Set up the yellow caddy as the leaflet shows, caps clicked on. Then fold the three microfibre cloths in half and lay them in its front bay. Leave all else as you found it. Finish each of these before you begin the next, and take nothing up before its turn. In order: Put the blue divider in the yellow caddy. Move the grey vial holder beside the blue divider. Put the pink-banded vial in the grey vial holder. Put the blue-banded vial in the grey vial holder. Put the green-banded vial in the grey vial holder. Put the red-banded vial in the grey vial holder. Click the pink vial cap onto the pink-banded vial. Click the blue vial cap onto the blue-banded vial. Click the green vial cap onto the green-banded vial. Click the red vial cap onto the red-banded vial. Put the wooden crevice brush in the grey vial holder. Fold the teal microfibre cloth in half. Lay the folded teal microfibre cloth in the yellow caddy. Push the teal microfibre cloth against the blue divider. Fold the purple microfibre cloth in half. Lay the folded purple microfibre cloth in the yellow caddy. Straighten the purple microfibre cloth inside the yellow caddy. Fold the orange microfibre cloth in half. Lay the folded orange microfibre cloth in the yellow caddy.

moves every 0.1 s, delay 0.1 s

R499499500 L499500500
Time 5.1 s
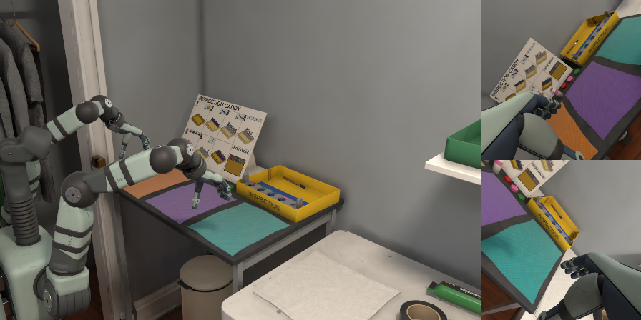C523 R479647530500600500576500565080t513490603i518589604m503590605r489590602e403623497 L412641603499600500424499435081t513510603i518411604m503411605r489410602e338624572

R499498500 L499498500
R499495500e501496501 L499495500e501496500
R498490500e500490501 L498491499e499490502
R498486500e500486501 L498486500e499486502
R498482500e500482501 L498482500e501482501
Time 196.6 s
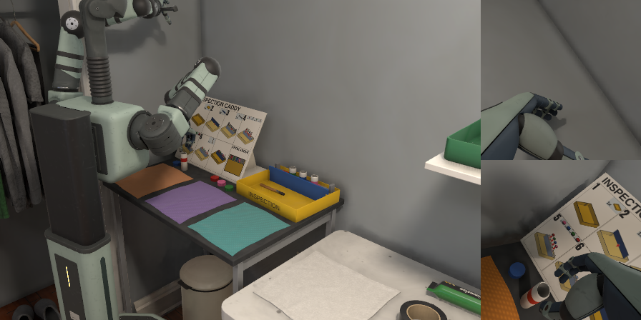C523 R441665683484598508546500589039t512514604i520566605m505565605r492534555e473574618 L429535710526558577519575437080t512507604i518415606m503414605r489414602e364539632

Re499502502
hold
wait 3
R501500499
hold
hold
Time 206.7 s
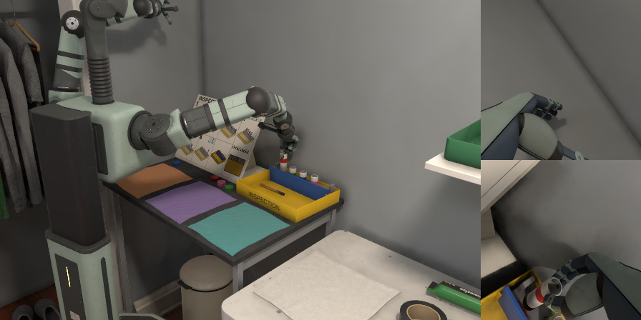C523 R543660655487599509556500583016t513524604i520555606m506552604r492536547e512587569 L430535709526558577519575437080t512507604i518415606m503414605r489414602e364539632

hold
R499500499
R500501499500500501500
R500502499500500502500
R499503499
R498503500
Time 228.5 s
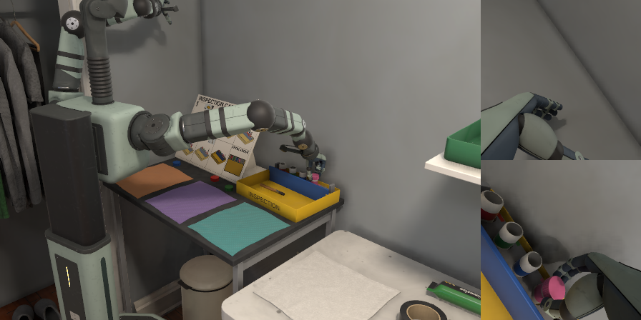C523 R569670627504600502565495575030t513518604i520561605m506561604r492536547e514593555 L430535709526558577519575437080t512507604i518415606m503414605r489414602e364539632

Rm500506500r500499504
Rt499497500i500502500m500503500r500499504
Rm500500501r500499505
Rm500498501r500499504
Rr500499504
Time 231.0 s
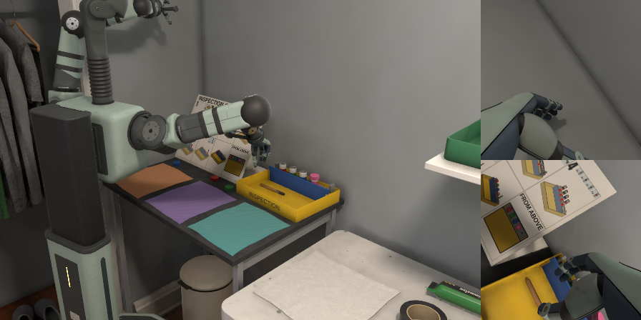C523 R516659633501600504550496587043t512511605i520568605m506567605r492534555e510587545 L430535709526558577519575437080t512507604i518415606m503414605r489414602e364539632

R463501512e498481529
R463500513e496479533
R463501513501500500500e493479536
R463501512
R463501512
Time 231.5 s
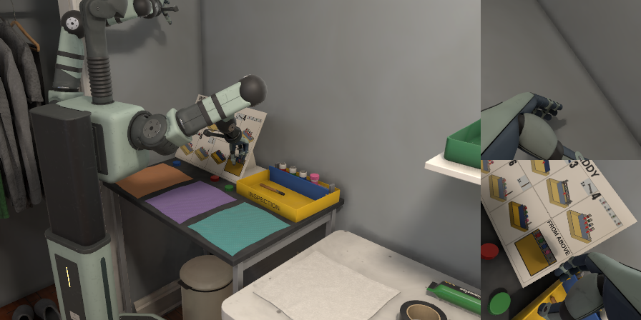C523 R496660640500600504550496587043t512511605i520568605m506568605r492534555e508577561 L430535709526558577519575437080t512507604i518415606m503414605r489414602e364539632

R464501512
R465501514
R466502517
R469503521
R471504524
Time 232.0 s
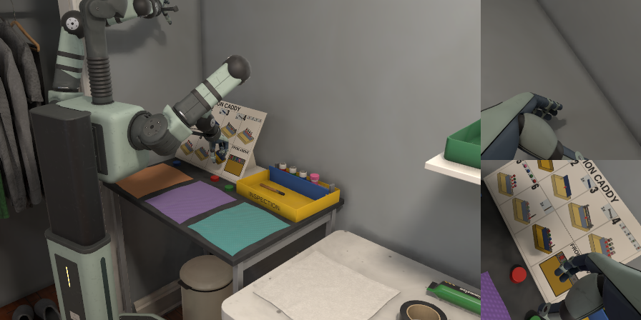C523 R477661648500600504550497587043t512511605i520568605m506568605r492534555e497567585 L430535709526558577519575437080t512507604i518415606m503414605r489414602e364539632

R472504526e477502539
R472504526
R472505526
R472505526501499500500
R473504526
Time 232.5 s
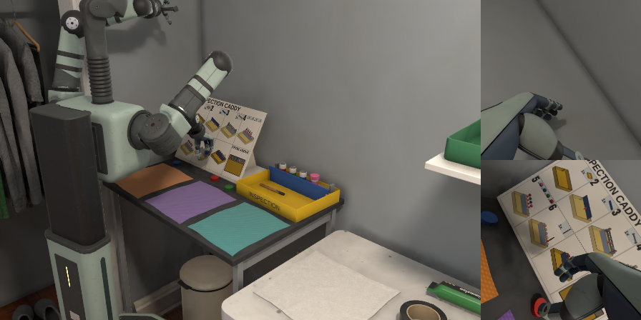C523 R462664662500600503550497587043t512511605i520568605m506568605r492534555e483567606 L430535709526558577519575437080t512507604i518415606m503414605r489414602e364538632

R473504526
R473505526
R473505526
R474505526
R474505525
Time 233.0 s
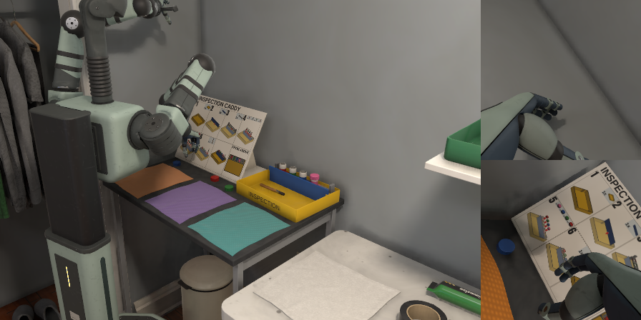C523 R447667677500600504549497587043t512511605i520568605m506568605r492534555e468571619 L429535709526558577519575437080t512507604i518415606m503414605r489414602e364538632

R474506525e477517517
R476508525e477519517
R481515524e478522516
R485520523e485529516
R488521520e494535515
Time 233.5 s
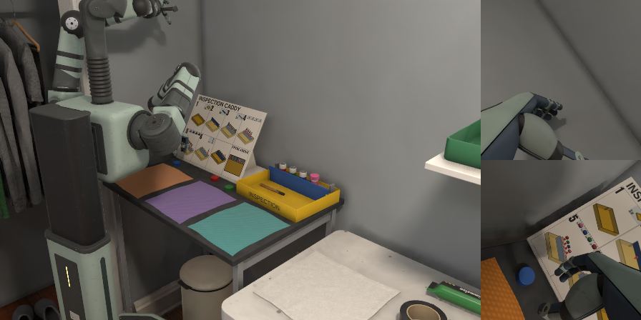C523 R434673691500600504549497587043t512511605i520568605m506568605r492534555e455580628 L429535710526558577519575437080t512507604i518415606m503414605r489414602e364539632

R492520517e499535512
R494516512e498529509
R496510508501500499500e497519505
R498504503
hold
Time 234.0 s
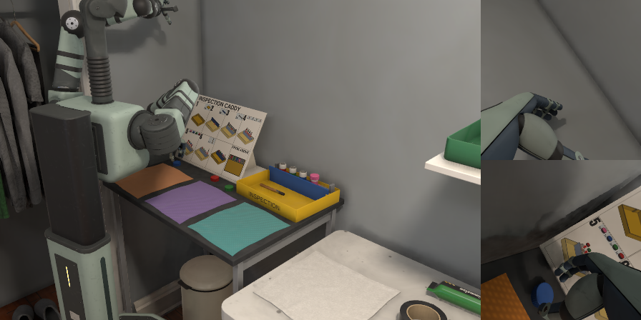C523 R431682699500600504549496587043t512511605i520568605m506568605r492534555e453595634 L429535710526558577519575437080t512507604i518415606m503414605r489414602e364539632

hold
hold
hold
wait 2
R501500498
hold
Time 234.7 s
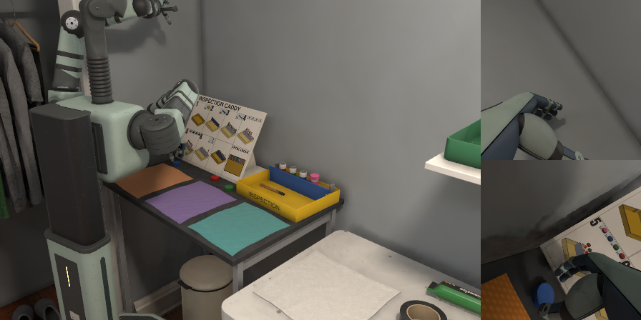C523 R431682699500600504549496587043t512511605i520568605m506568605r492534555e453596634 L429535710526558577519575437080t512507604i518415606m503414605r489414602e364538632

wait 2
R500500499
R500501499
R500502498
R499503497499500501500
R499504497
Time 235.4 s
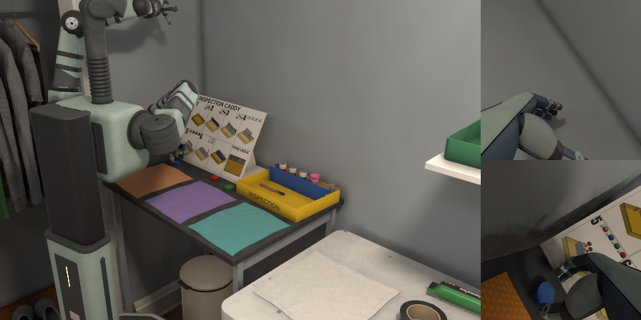C523 R431683699501600504549496587043t512511605i520568605m506568605r492534555e453596634 L429535710526558577519575437080t512507604i518415606m503414605r489414602e364538632

R500505498
R500505498
R499505498i500499500m499499500e503509501
R499505499
R500504499
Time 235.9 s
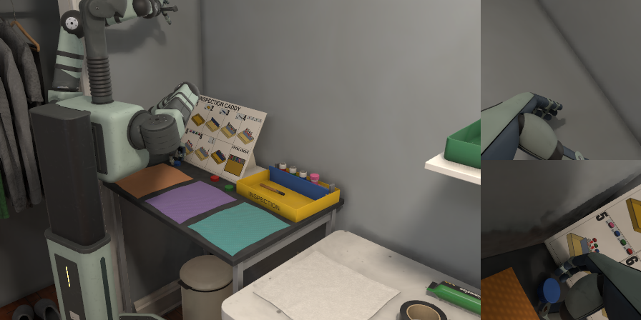C523 R431686698500600503549497587043t512511605i520567605m506567605r492534555e453599634 L429535710526558577519575437080t512507604i518415606m503414605r489414602e364538632

R501502499
R500501499
Rt500501500
hold
hold
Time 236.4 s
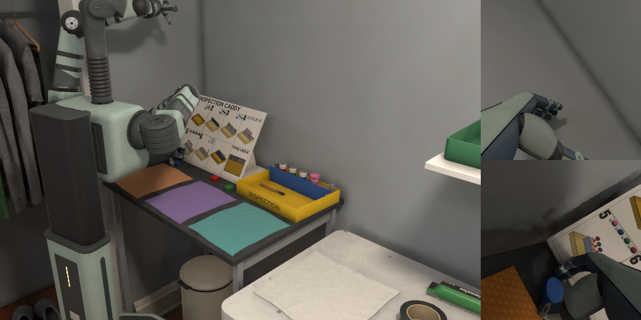C523 R431687698500600503549497587043t512511605i520567605m505567605r492534555e453600634 L429535709526558577519575437080t512507604i518415606m503414605r489414602e364538632

Rt500504500i500497500m500496500
Rt500505500i500495500m500495500
Ri500495500m500495500
Rt500505500i500496500
Ri500499500
Rt501509499i499497500m500496499r500500499
Rt502517497i499493499m500492498r500500497
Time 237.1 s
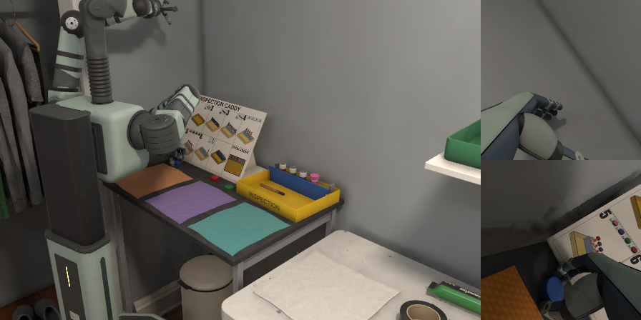C523 R431687698499600503549498587034t512514605i520561605m505561605r492534555e453600634 L429535710526558577519575437080t512507604i518415606m503414605r489414602e364539632

Rt502519495i499491498m500492497
Rt501519495i499490498m500491497
Rt501517495r500500498
Rt501518495i499489498m500490497r500500498
Rr500500498
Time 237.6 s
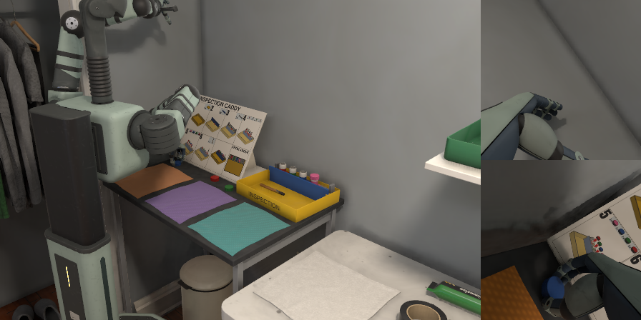C523 R431687698500600503549497587026t513520604i520559605m505558605r492534551e453600634 L429535710526558577519575437080t512507604i518415606m503414605r489414602e364539632

Rr500500498
hold
Ri498490497r500501498
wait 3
Rr500501499
hold
hold
R500495498
R500489498
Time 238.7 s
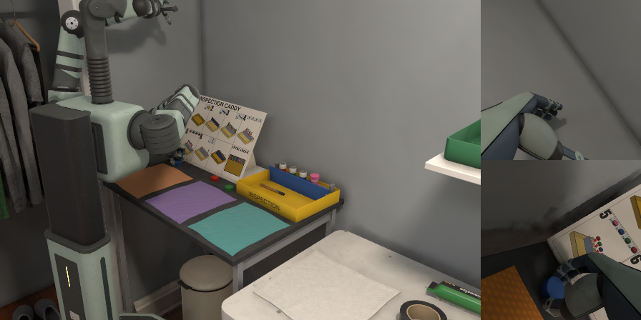C523 R431687698500600503549497587026t513520604i520559605m505558605r492536547e453600634 L429535710526558577519575437080t512507604i518415606m503414605r489414602e364538632

R501482496
R503477493
R507475487
R511476482
R514477479
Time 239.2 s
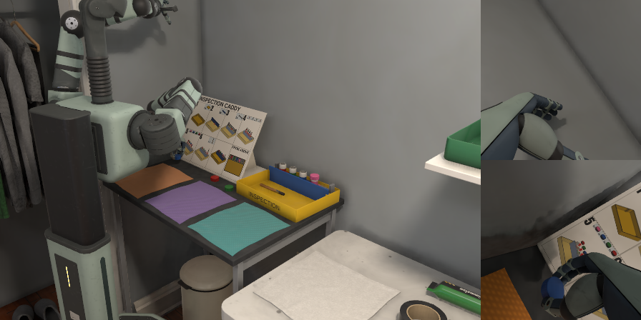C523 R432678695500600503549497587026t513520604i520558605m505558605r492536547e457592632 L429535710526558577519575437080t512507604i518415606m503414605r489414602e364538632

R517479477
R518483476
R521487476e526489485
R523492476e528493484
R524494476
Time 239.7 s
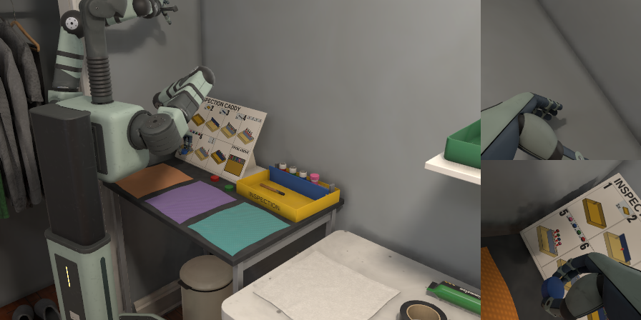C523 R442668683500600504549497587026t513520604i520558605m505558605r492536547e469582625 L429535709526558577519575437080t512507604i518415606m503414605r489414602e364539632

R524495475
R524495475
R524496475
R524496475
R524495475e527498475
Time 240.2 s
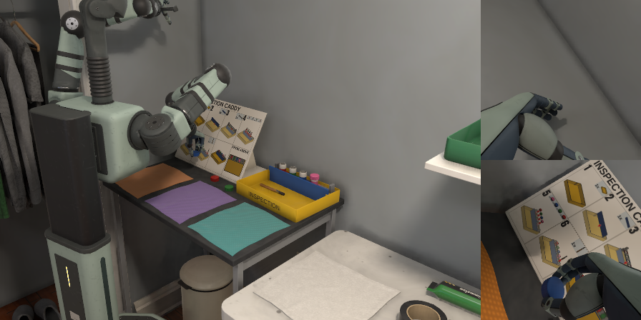C523 R455666670500600504549497587026t513520604i520558605m505558605r492536547e483578615 L429535709526558577519575437080t512507604i518415606m503414605r489414602e364539632

R525495475
R525495476
R524495475
R523496475
R523495476
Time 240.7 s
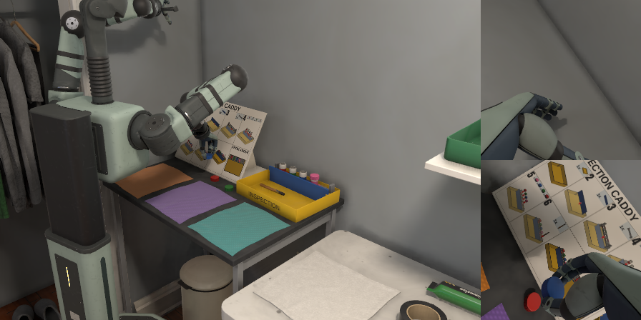C523 R469663657500600504549497587026t513520604i520558605m505558605r492536547e496577599 L430535709526558577519575437080t512507604i518415606m503414605r489414602e364539632

R524495476499500500500
R524496476e521511459
R526496480
R528496484
R530497486t500519495
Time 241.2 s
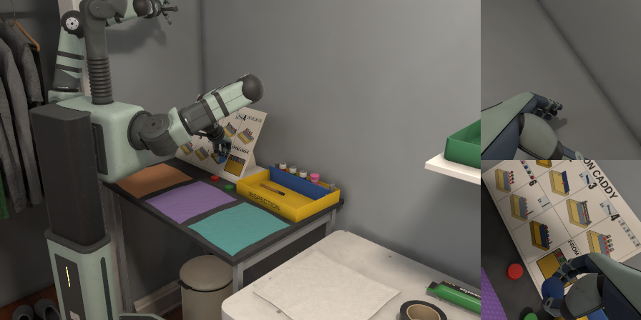C523 R484661645500600503549497587026t513520604i520558605m505558605r492536547e508580577 L430535709526558577519575437080t512507604i518415606m503414605r489414602e364539632

R531498488
R531498489
R531497489
R531497489
R531497489
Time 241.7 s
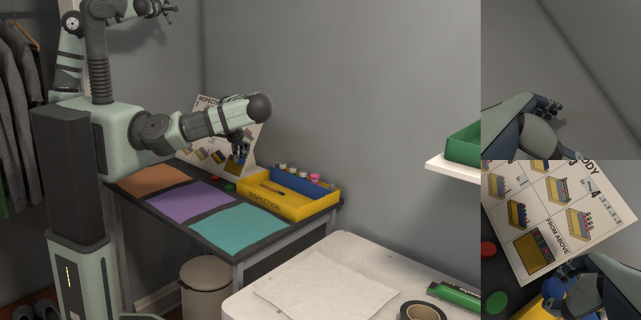C523 R501660639500600504549497587026t511520604i520558605m505558605r492536547e513589556 L430535709526558577519575437080t512507604i518415606m503414605r489414602e364539632

R531497489
R531498490
R531498493500502500500
R532499495500504500500
R533500498500505499500
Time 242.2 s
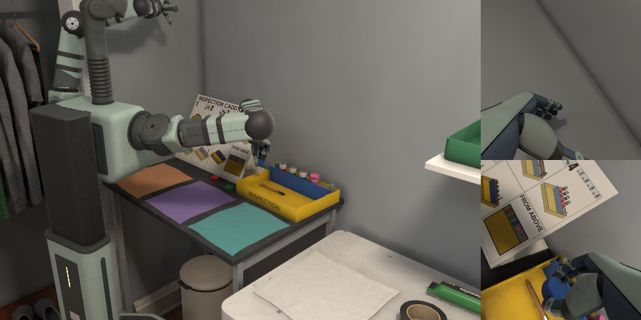C523 R520659634500600504550497587026t511520604i520558605m505558605r492536547e513596544 L430535709526558577519575437080t512507604i518415606m503414605r489414602e364539632

R533501500500506499500
R533501500500506499500t503519495
R533500500500506499500
R532500500500506499500
R532501501500506499500e503502511
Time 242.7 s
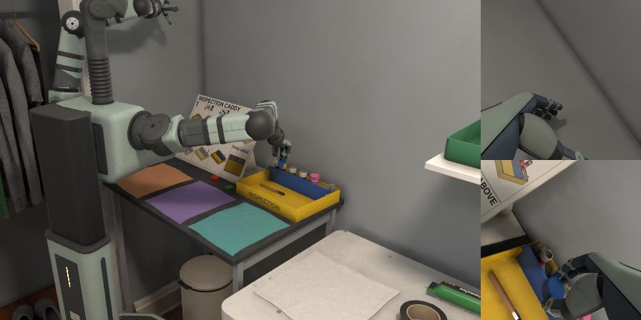C523 R539659633501600504559496581026t512519604i520558605m505558605r492536547e513596546 L430535709526558577519575437080t512507604i518415606m503414605r489414602e364539632

R532502501500506499500e503501513
R531504502500505499500
R526506504501503499500
R520509505
R512510503
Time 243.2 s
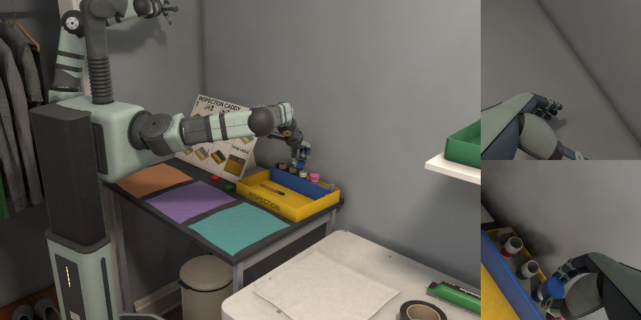C523 R556662635502600504566496575026t513519604i520558605m505558605r492536547e514596552 L430535709526558577519575437080t512507604i518415606m503414605r489414602e364538632

R504508501
R500504500
hold
hold
hold
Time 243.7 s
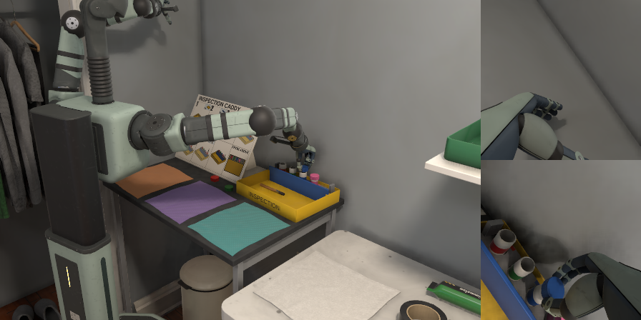C523 R560666636502600504566495575026t513519604i520558605m505558605r492536547e515597555 L430535709526558577519575437080t512507604i518415606m503414605r489414602e363538632

hold
hold
R498498500
R497498500
hold
R498499500
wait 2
Rt502525492i499487497m500488496
R499500499499500500500t502527490i498487496m500487495
